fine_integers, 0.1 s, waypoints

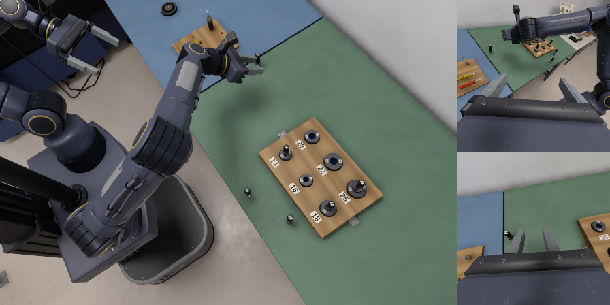R 664 -17 155, 78 -11 -62, -13 -99 0, 38. L 308 154 310, 53 -69 -49, -69 -69 22, 110. Base. Camera 364 -525 925, 10 38 -92, 83 -53 -13
66382,-1662,15452,27664,-1776,13433,3806,30768,15443,31047,21902,-7564,11259,11000,0,0,0

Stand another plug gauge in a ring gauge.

68886,4989,13285,27961,-1603,13024,3806,30718,15407,31070,21889,-7578,11269,11000,9,2,0
